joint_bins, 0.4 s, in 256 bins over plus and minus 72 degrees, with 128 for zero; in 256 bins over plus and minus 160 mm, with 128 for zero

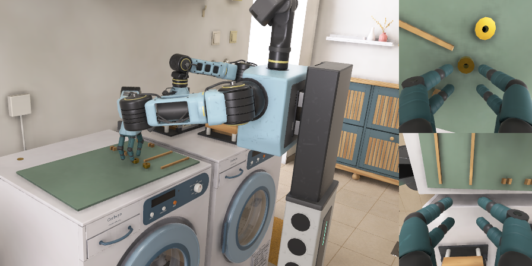R joints 84 32 -78 99 -93 100 -107, 464 -94 996, -1 0 -100, 99 -12 -1, 37, tips 18 -27 131, 19 26 131, -19 26 131, -19 -26 131. L joints 78 23 -85 74 -101 87 157, 542 100 889, -1 0 -100, -28 96 1, 37, tips 18 27 131, 19 -26 131, -19 -27 131, -19 26 131. Torso joints 696. Base. Camera -345 1144 1420, 47 -83 -30, -86 -51 6

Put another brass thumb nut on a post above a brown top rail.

128 128 128 128 128 128 128 83 128 128 128 128 128 128 128 128 128 128 128 128 127 128 128 127 127 127 128 83 128 128 128 128 128 128 128 128 128 128 128 128 128 128 128 128
